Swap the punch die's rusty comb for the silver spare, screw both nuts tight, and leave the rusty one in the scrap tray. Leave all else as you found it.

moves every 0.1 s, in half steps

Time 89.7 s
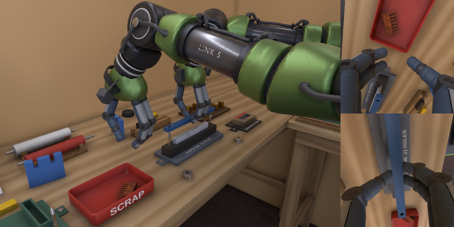C522 R516568417508599491574488434009t500487644i512513647m488513647e608512390 L479563376500600500410500544030t500524646i512477647m488477647e555515307

Re496446501 Le502448500
Re496446501 Le500448500
Re494446501 Le498448500
Re492446503 Le498448502
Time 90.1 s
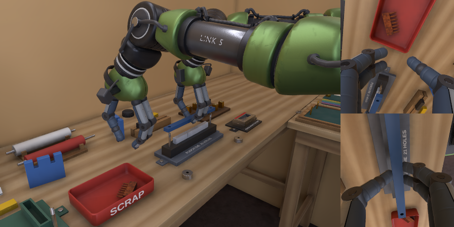C522 R516568417508599491574488434009t500487644i512513647m488513647e608503390 L479563376500600500410500544030t500524646i512477647m488477647e555506307

Re492450503 Le496452502
R502496500e492456503 Le496458502
Re492462503 Le496464502
Re492470503 L502496498e496472502
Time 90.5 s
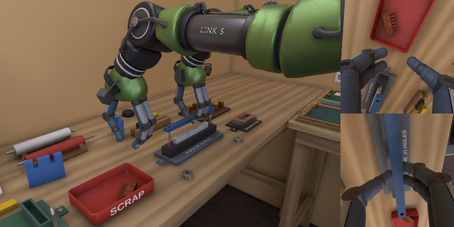C522 R516568417508599491574488434009t500487644i512513647m488513647e607495390 L479564376500600500410500544030t500524646i512477647m488477647e555499307

Le496478502
L502496500
hold
hold
hold
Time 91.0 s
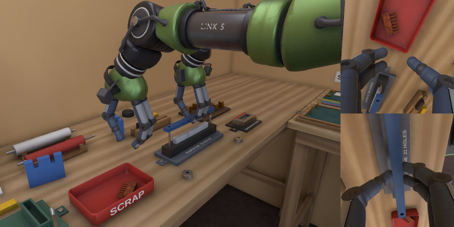C522 R516568417508599491574489434009t500487644i512513647m488513647e607492390 L479563376500600500410500544030t500524646i512477647m488477647e555496307

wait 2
R504498499
R504500499
R504504499
R502506500
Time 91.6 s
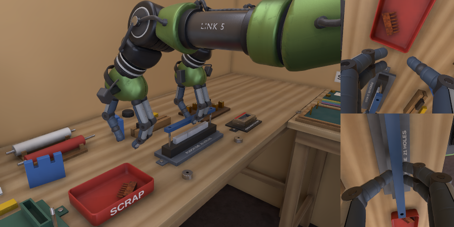C522 R516569417508599491574489434009t500487644i512513647m488513647e607492390 L479563376500600500410500544030t500524646i512477647m488477647e555496307

R502508500
R502510500
R502510500
R502510500
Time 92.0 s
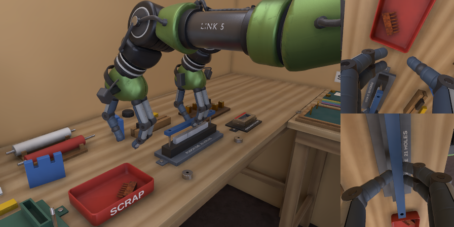C522 R516571417508599491574488434009t500487644i512513647m488513647e606492390 L479563376500600500410500544030t500524646i512477647m488477647e555496307

R502510500
R502510500
R502510500
R502510500
